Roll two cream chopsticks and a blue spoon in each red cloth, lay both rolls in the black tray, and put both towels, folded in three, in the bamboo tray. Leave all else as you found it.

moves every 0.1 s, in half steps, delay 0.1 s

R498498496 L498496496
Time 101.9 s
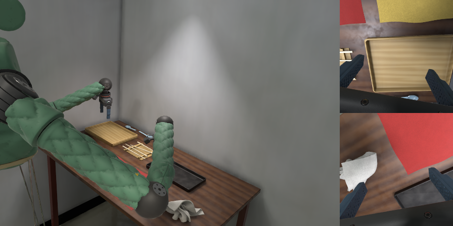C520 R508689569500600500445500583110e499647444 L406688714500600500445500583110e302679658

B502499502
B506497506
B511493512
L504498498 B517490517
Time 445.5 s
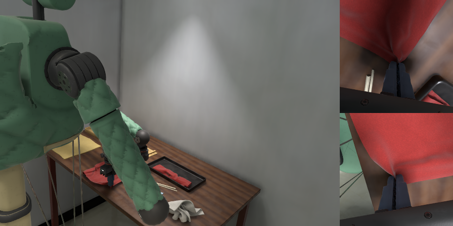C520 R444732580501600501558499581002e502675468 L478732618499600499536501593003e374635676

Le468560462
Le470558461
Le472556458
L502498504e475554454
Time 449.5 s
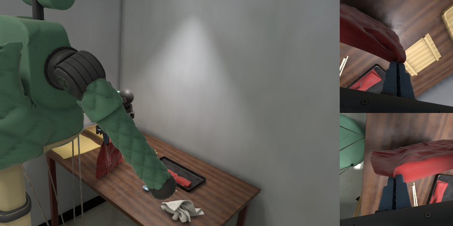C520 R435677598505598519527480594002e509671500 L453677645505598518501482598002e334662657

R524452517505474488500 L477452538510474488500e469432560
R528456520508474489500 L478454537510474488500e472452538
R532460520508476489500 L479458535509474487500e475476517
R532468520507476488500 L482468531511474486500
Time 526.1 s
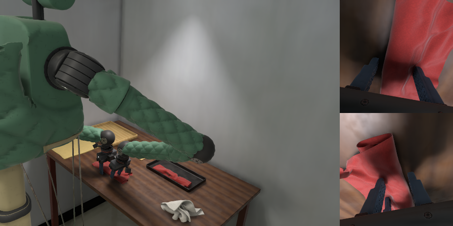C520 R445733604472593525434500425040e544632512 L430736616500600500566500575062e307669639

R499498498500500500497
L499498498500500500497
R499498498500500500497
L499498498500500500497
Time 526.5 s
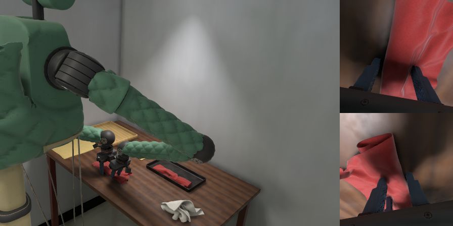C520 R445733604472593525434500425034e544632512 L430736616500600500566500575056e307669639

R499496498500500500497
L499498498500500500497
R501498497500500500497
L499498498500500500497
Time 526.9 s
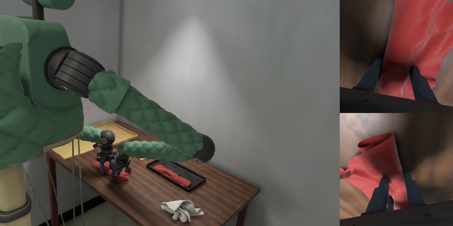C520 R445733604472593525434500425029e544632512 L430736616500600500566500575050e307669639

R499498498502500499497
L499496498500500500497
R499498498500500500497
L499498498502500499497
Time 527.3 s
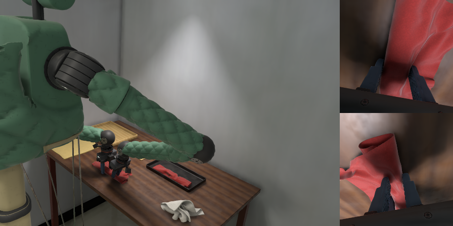C520 R445733604472593525434501425023e544632511 L430736616500600500566500575044e307669640

R499498498500500500497
L499498498500500500497
R499498498500500500497
L499498498501500502497
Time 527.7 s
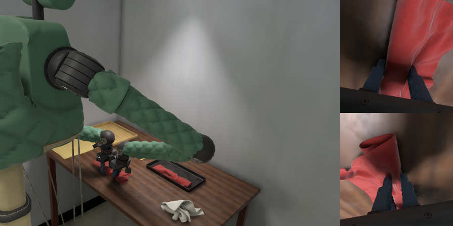C520 R445733604472593525434500425017e544632511 L430736616501600500566500575039e307669639

R499496498500500500497
L499498498500500500497
R499498498500500500497
L499498498500500500497
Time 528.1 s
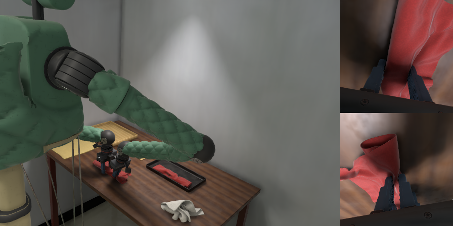C520 R445733604472593525434500425011e544632512 L430736616500600500566500575038e307669640

hold
L499498498500500500497
hold
hold
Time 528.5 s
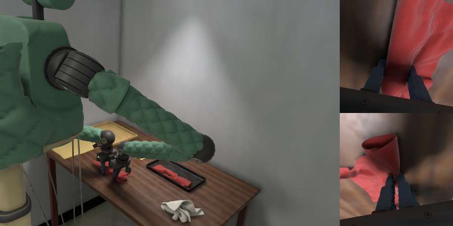C520 R445733604472593525434500425008e544632512 L430736616500600500566500575037e307669639

R499500498500500500504 L499498498
hold
hold
R499500498502500499497
hold
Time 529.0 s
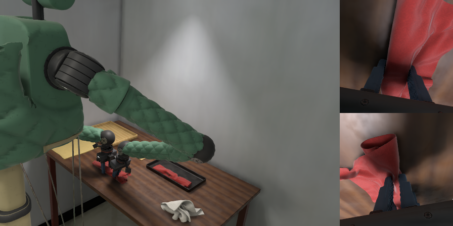C520 R445733604472593525434500425012e544632512 L430736616500600500566500575037e307670639

R499498498500500500500
hold
hold
hold
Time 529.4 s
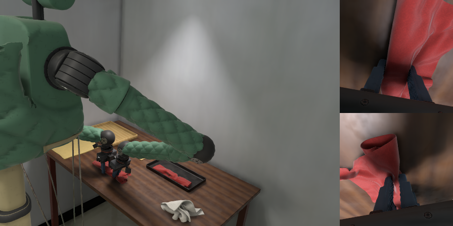C520 R445733604472593525434500425012e544632512 L430736616500600500566500575037e307670639

hold
hold
hold
hold
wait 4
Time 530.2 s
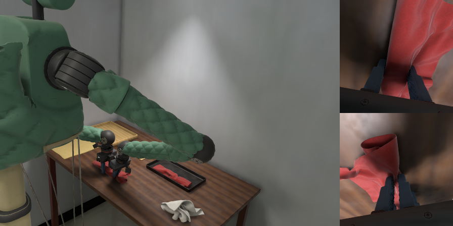C520 R445733604472593525434500425009e544632512 L430736616500600500566500575037e307670639

hold
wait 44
R501500497500500500497
hold
hold
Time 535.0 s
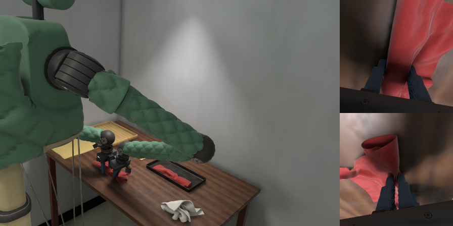C520 R445733604472593525434500425007e544632511 L430736616500600500566500575037e307669639

hold
R499500498500500500497
hold
L499496498
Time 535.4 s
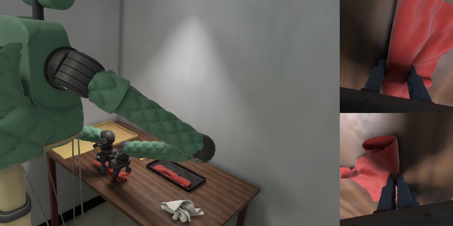C520 R445732604472593525434500425003e545631511 L430736616500600500566500575037e307669639

R499496498 L499494498
R499492498e504490512 L500488500
R499486498500500500497 L500482500
R501480497 L500480500
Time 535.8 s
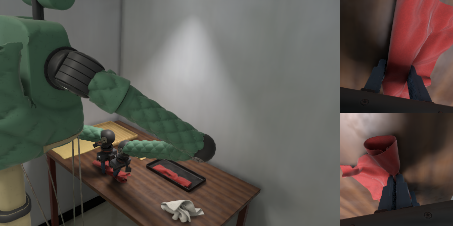C520 R445731604472593525434500425003e545631512 L430735617500600500566500575037e307669640

R501480497 L501480497
R499480498500500500504 L501482497
R499482498 L500482500
R500484500 L500486500
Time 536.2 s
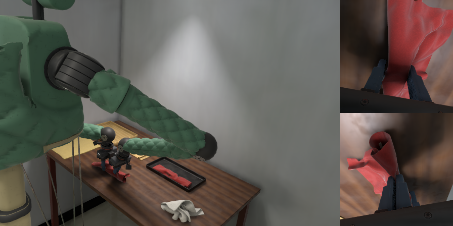C520 R445728604472593525434500425003e546629512 L431731616500600500566500575037e307669641

R500488500 L500488500
R499492498
L499494498
hold
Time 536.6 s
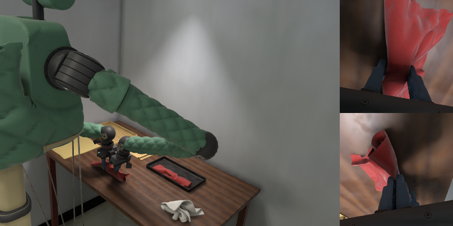C520 R445726604472593525434500425003e547628512 L431729617500600500566500575037e307669641

hold
hold
hold
hold
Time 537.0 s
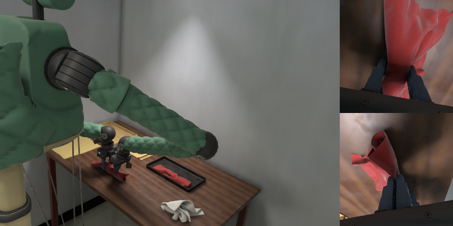C520 R445726604472593525434500425003e547628512 L431729617500600500566500575037e307669641

R501496497
R504486498 L504488498
R508474498 L509476500
R514468497 L515468499
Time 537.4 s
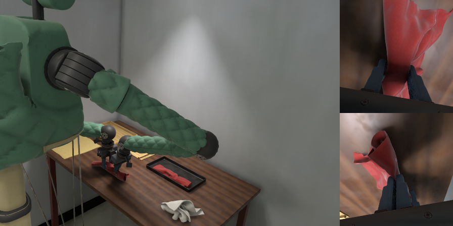C520 R446724604472593525434500425003e547627511 L431727617500600500566500575037e308669641

R522466496 L522466496
R530470494 L528468493
R533474490 L533474490
R538478486 L539480488
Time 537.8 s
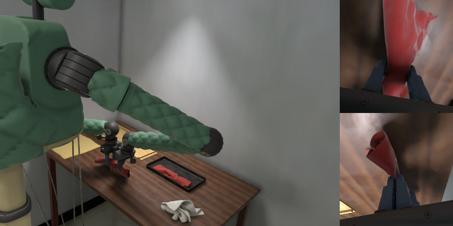C520 R452718603472593525434500425003e551622509 L437721616500600500566500575037e313669642

R541482484e519466480 L542482486
R543486483e520466477 L544482485
R546486484e519466475 L546484484
R546488484 L543490483
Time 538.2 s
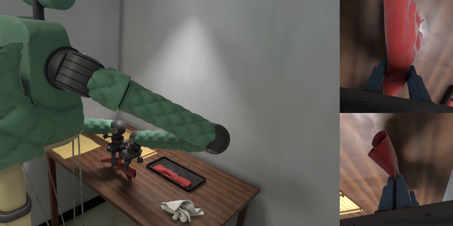C520 R461714600472593525434500425003e555615503 L447718613500600500566500575037e323672641

R544490485 L546490484
R542492486 L544492485
R542494486 L542494486
R541496484 L540494487
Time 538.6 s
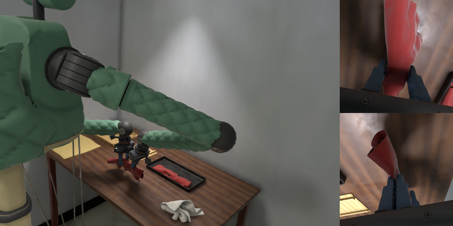C520 R471713597471593525434500425003e558609495 L457716609500600500566500575037e334675639

R542494486 L540494487
R542494486 L542494486
R542494486 L542494486
R542496486e508476485 L541494489
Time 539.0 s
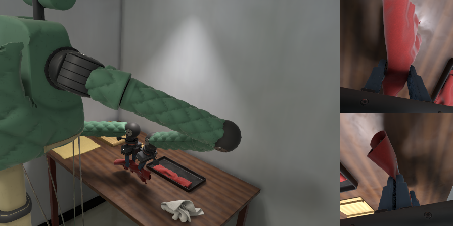C520 R481712594471593525434500425003e560604488 L467716606500600500566500575037e344676637

R541496489e509474487 L543494488
R542494490 L541496489
R543496488499500498500 L543496488
R542496490 L542496490
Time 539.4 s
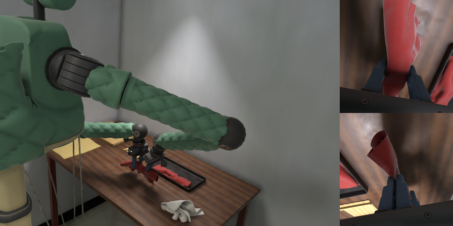C520 R491712591472593525434500425003e562599483 L477715604500600500566500575037e354677635

R543496492 L543496492
R541496493 L542496495
R542498495 L542496495
R543498497 L543496497
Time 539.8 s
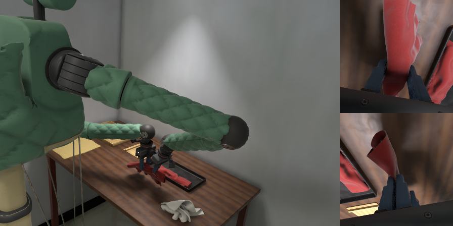C520 R501711589472593525434500425003e563596478 L487715602500600500566500575037e364677632

R546498498 L546498498
R547498499e504486498 L547498499
R547498501e503488501 L547496501
R544498507e503492505 L544496507
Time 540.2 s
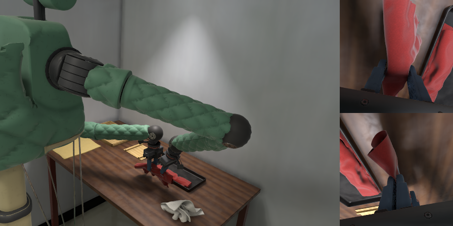C520 R512712589472593525434500425003e563593475 L498715602500600500566500575037e374676630

R538498510 L539498512
R535498516 L537500515
R535500521 L535498521
R531500523 L529500523
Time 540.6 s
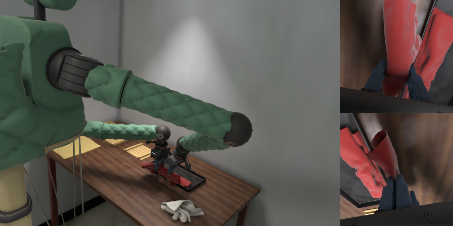C520 R521712592472593525434500425003e563591476 L507716604500600500566500575037e382673630

R527500522 L528500524
R520500519 L520500519
R513500513 L513498513
R505498506 L504496507
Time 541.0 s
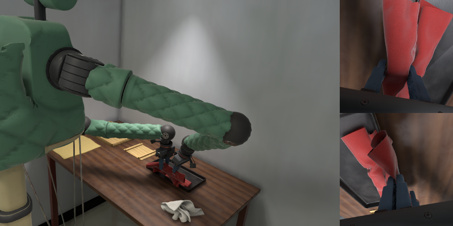C520 R528713596472593525434500425003e563592479 L513717609500600500566500575037e388671630

R499496503 L499496503
hold
hold
hold
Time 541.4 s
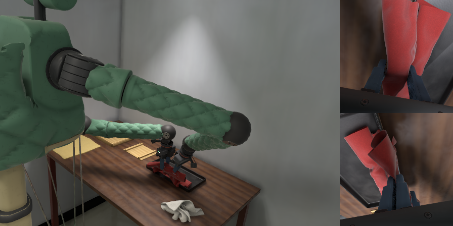C520 R528713597472593525434500425003e563592479 L513717609500600500566500575037e388671630

hold
L496496502
R496496500 L495496503
R494496501
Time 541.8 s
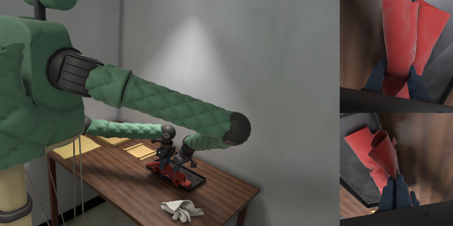C520 R528713597472593525434500425003e563592480 L513717610500600500566500575037e388671630

hold
hold
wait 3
R502500504 L502500504
R506502508e499506521 L507502510
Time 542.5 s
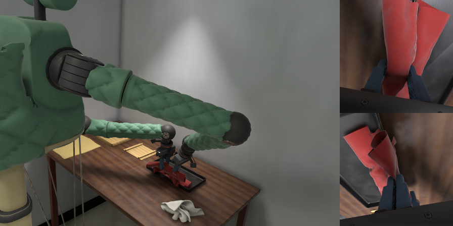C520 R528713597472593525434500425003e563592480 L513717610500600500566500575037e388671631

R510504515e499506525 L510504515
R513506518e498510528 L512506519
R514506520 L514506520
R514504520 L514504520
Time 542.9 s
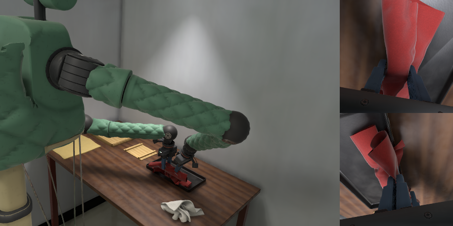C520 R531715601472593525434500425003e563593483 L516719613500600500566500575037e390669631

R514504520 L514504520
R514504520 L516502519
R514502520 L517502521
R514502520 L515502522
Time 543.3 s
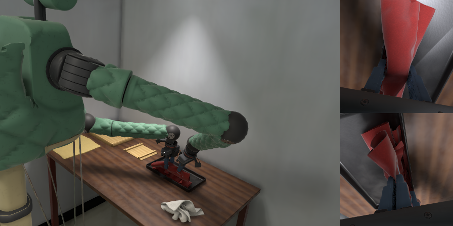C520 R535717605472593525434500425003e563595487 L520720618500600500566500575037e393668631

R517504521 L515502522
R514504520 L514502520
R514504520e495512531 L514504520
R514504520e494512529 L514504520
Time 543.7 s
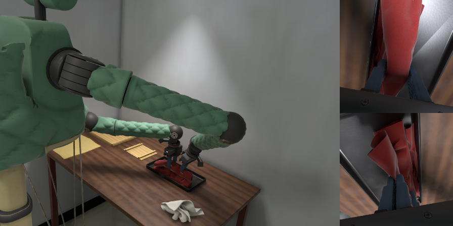C520 R539718610472593525434500425003e563596490 L524722622500600500566500575037e397666632

R514504520e493516530 L514506520
R513508518e492520529 L514508520
R513510518e492522529 L513508518
R513510518e491522527 L511510517
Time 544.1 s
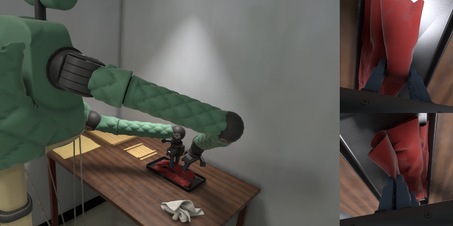C520 R543720614472593525434500425003e562598495 L528724627500600500566500575037e401663632

R513510518e490522529 L511512517
R510512515e490522529 L511512517
R509514513e489524528 L510512515
R508514512e488524526 L508512512
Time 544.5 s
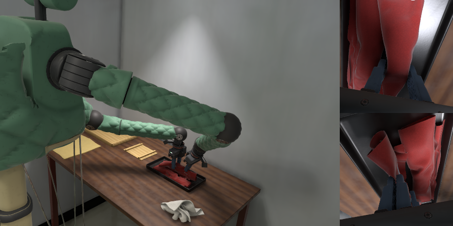C520 R546724618472593525434500425003e561600499 L531728631500600500566500575037e404662632

R504510507e489522523 L506510508
R503506505e491518518 L503506505
Re493516517
hold
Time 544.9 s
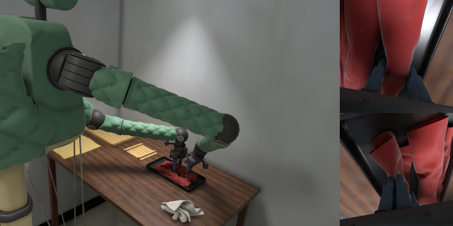C520 R548727620472593525434500425003e560603501 L533730632500600500566500575037e406661631

hold
hold
hold
R498500501 L498500501
R501504502 L501504502
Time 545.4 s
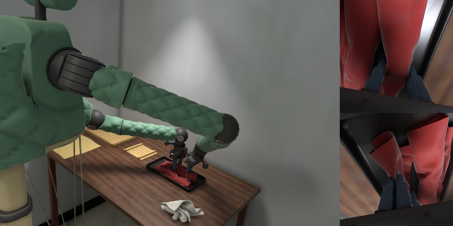C520 R548727620472593525434500425003e560603501 L533730632500600500566500575037e406661631

R501506502 L501506502
R501508502 L499506503
R498510501 L499508503
R498508501 L499508503
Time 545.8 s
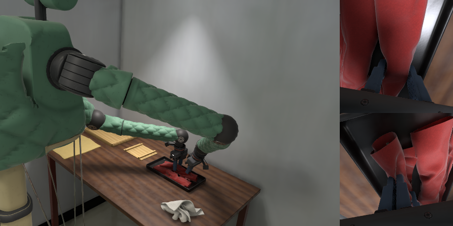C520 R548729620472593525434500425003e559604503 L533732633500600500566500575036e407661630

R498506501 L498506501
R497506499 L497504499
R497504499 L497502499
R497502499 L497500499
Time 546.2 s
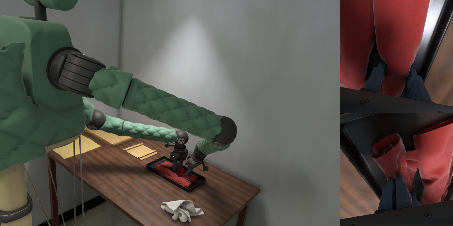C520 R548731621472593525434500425003e559606503 L534734633500600500566500575036e407661630

L497502499
hold
hold
hold
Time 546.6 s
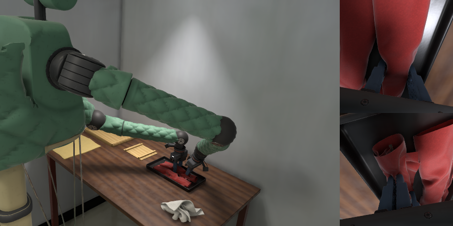C520 R549731620472593525434500425003e558606503 L534735633500600500566500575036e408661630

hold
hold
hold
hold
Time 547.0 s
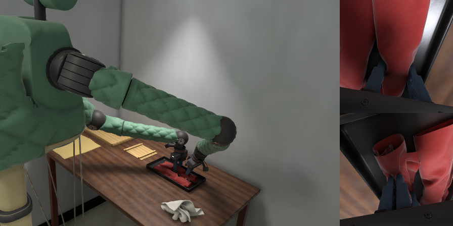C520 R549731621472593525434500425003e558606503 L534735633500600500566500575036e408661630

hold
hold
hold
hold
